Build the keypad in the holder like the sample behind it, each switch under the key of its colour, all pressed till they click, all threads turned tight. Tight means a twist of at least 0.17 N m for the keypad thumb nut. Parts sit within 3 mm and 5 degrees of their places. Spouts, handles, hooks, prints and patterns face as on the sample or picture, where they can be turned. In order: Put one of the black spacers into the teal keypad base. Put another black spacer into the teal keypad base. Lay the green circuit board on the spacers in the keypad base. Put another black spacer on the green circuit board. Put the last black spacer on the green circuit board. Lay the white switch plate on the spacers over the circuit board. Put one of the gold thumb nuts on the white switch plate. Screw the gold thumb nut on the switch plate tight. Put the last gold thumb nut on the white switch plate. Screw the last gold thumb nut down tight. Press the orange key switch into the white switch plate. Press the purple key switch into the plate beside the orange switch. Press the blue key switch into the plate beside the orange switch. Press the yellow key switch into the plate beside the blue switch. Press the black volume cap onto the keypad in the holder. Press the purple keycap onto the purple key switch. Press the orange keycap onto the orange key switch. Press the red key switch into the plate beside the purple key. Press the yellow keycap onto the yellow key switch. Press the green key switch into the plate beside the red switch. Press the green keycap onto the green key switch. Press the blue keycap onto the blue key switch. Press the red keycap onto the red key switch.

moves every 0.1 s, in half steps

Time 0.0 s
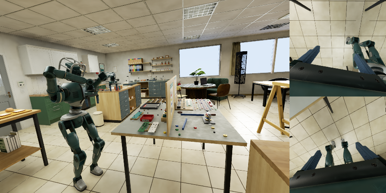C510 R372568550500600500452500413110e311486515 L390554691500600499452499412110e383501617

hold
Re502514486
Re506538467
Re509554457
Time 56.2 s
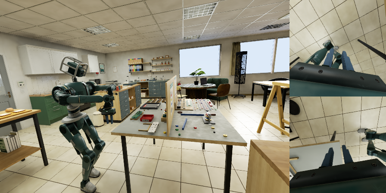C510 R420602508500600500402500520028e347539487 L391596639500600501554500416026e381544713

B471485501
B478489501
B486493501
B494497500
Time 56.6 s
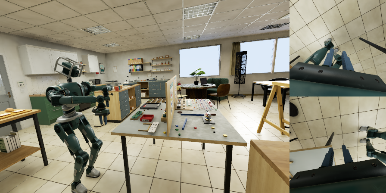C510 R407602506500600500402500519028e336539485 L377596636500600501554500416026e369544711

B503497495
B513494485
B523488474
B533482463
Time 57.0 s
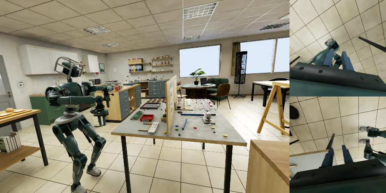C510 R407602498500600499403500523028e335539479 L382596630500600500551500414026e377544704

B541476454
B548471445
B553468439
B557465434
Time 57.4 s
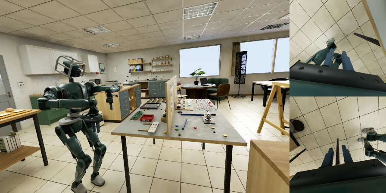C510 R405602465500600500407500537028e331539458 L401596599500600500537500407026e407544674

B559464432
B558464432
B557465433
B555467436
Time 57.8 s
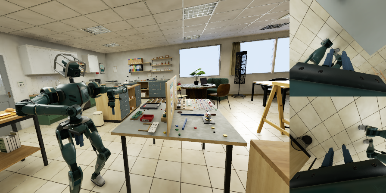C510 R395602423500600500417500555028e320539431 L417596555500600500518500402026e437544627

B549471443
B543475451
B535480460
B526485470
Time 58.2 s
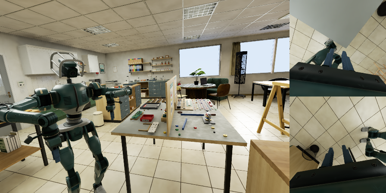C510 R381602393500600500426500567028e309539412 L423596521500600501504501400026e454544589

B516491481
B507496492
hold
hold
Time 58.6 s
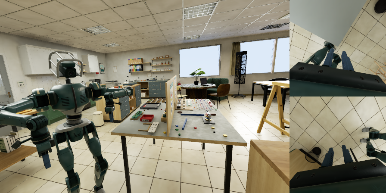C510 R378602387500600500428500569028e306539408 L423596513500600501500501400026e457544580

hold
hold
hold
hold
hold
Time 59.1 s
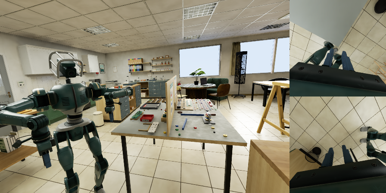C510 R378602387500600500428500569028e306539408 L423596513500600500500500400026e457544581

B502499503
B507496510
B513493517
B519490524
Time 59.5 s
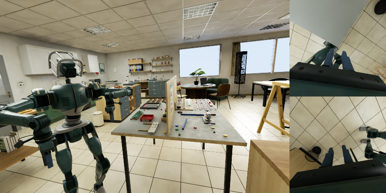C510 R382602386500600500426500567028e310539405 L424596513500600500503500400026e456544581

B525488530
B530486538
B535483544
B539481550
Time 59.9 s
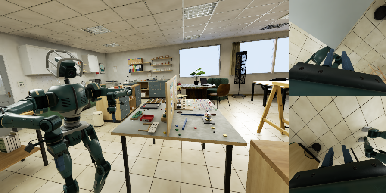C510 R401602379500600500420500559028e328539391 L430596510500600500513500401026e455544581

B545479556
B549477562
B552476565
B556475570
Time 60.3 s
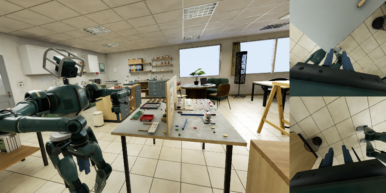C510 R434602373500600500410500544028e360539371 L440596507500600500530500405026e452544581

B559474574
B562472578
B565471581
B568470584
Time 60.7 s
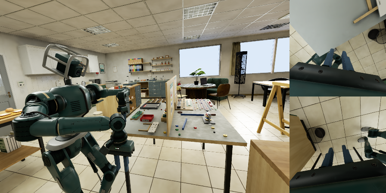C510 R477602373500600500403500523028e405539356 L453596505500600500551500414026e448544580

B570470586
B571470587
B571470588
B570469588
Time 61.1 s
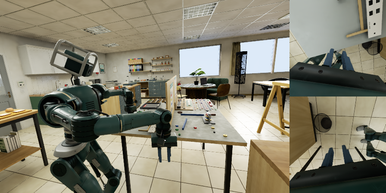C510 R524602386500600500400500498028e459539350 L468596507500600501571500429026e445544579

B570469588
B569470585
B568471585
B565472581
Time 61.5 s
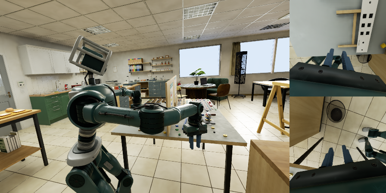C510 R567602409500600500404500474028e512539359 L482596513500600501586500449026e441544576

B564472580
B561473575
B557474572
B553475567
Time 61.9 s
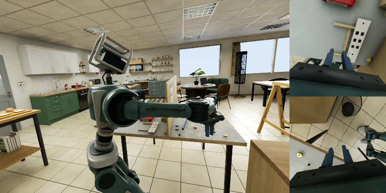C510 R599602438500600500412500453028e557539377 L493596521500600501595500469026e439544573

B549477563
B546478558
B541481552
B537483546
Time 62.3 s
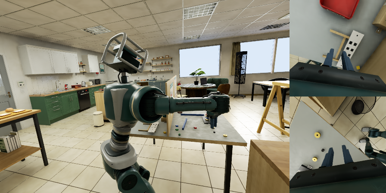C510 R616602462500600499420500440028e587539397 L499596527500600500599500484026e438544571

B532485540
B526487533
B520489526
B515492520
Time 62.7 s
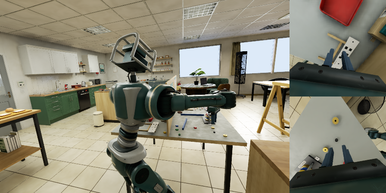C510 R627602483500600499428500431028e603539412 L503596533500600500600500496026e437544569

B510495513
hold
hold
hold
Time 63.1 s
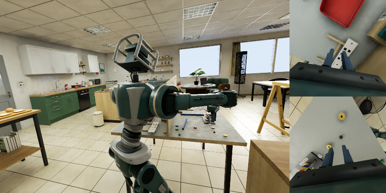C510 R629602487500600500430500429028e607539416 L504596534500600500600500499026e437544569

R498520487
R496542478500502500500
R497554470500504500500
R499548475
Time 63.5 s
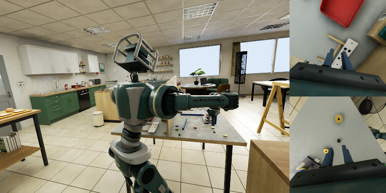C510 R628609482500600500429500430028e607541412 L504596534500600500600500499026e437544569

R498532485500502500500
hold
hold
hold
hold
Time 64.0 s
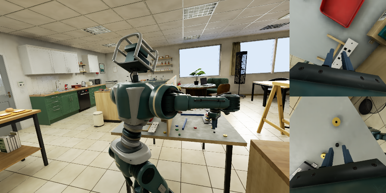C510 R628613480500600500428500431028e607543410 L504596534500600500600500499026e437544569

hold
R500498503
hold
hold
hold
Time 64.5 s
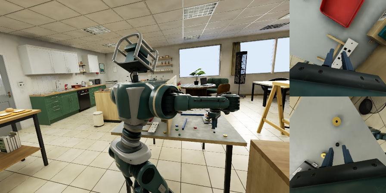C510 R628613481500600500428500431028e607543411 L504596534500600500600500499026e437544569

R501520501
R501540501
R501550501
R501542499
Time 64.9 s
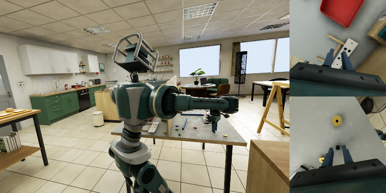C510 R628620481500600499428500431028e607546412 L504596534500600500600500499026e437544569

R500524500
hold
hold
hold
R500500500500500500472
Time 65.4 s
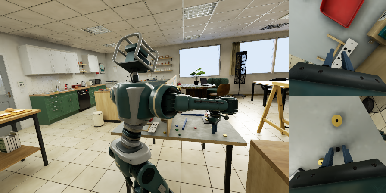C510 R628622481500600499428500431028e606547412 L504596534500600500600500499026e437544569

hold
hold
hold
hold
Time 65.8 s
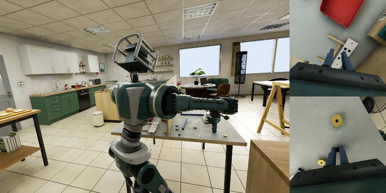C510 R628622481500600499428500431012e606547412 L504596534500600500600500499026e437544569

hold
R500488500
R500466500
R500444500
R500428500
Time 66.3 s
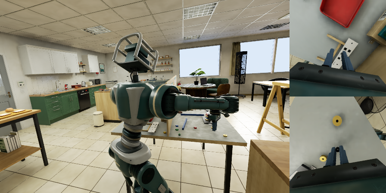C510 R628616481500600500428500431012e607545411 L504596534500600500600500499026e437544569

R501426499
R501432499
R500454500
hold
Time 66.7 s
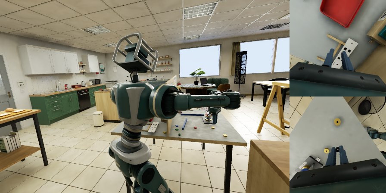C510 R628602481500600500428500431012e607539410 L504596534500600500600500499026e437544569

hold
R500500500
R500500500
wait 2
B498500501
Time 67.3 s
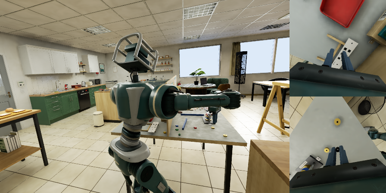C510 R628602481500600499428500431012e607539410 L504596534500600500600500499026e437544569

B490500501
B478500501
B465500500
B454500500
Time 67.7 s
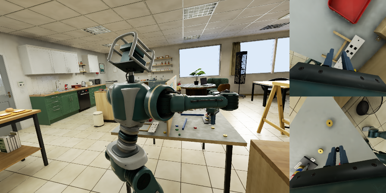C510 R621602475500600499428500431012e601539405 L496596527500600500600500499026e431544563

B445499501
B439499501
B434500501
B432500501
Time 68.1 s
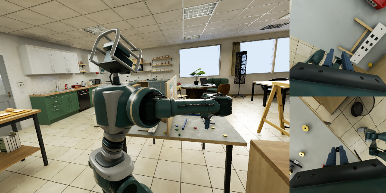C510 R601602457500600499428500430012e583539388 L476596510500600500600500499026e412544547

B433500501
B435500501
B441500501
B448500501
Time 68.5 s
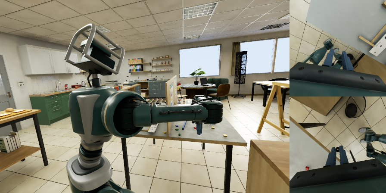C510 R581602440500600500429500430012e563539371 L456596492500600500600500499026e391544528

B456500501
B467500500
B478499500
B490500501
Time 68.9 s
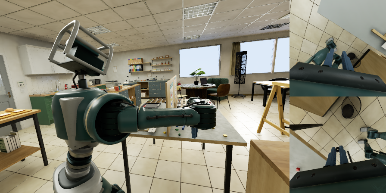C510 R572602432500600500429500430012e552539361 L446596483500600501600500500026e380544518

B492502508
B483507521
B467511537
B453514551
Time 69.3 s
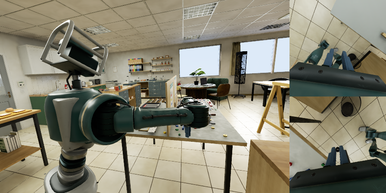C510 R560602439500600499434499425012e546539365 L431596481499600500600501507026e366544512

B445516560
B442517564
B443517563
B448516558
